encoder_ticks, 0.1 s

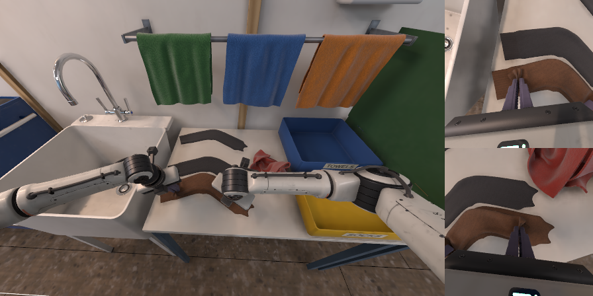R joints 62 20 -91 107 43 -87 123, 427 -33 805, 32 -1 -95, -54 -82 -18, 4. L joints 54 50 -78 112 49 -71 81, 466 196 805, 31 -9 -95, 27 -95 18, 6. Torso joints 389. Base. Head 0 45. Camera 151 0 1361, 71 0 -71, 0 -100 0
2752,2277,1012,3260,2535,1057,3445,4,2663,2622,1163,3322,2607,1244,2974,6,389,0,0,2048,2048,2561

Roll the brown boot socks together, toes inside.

2751,2276,1012,3262,2534,1055,3447,5,2661,2624,1162,3325,2605,1246,2975,6,389,0,0,2048,2049,2561
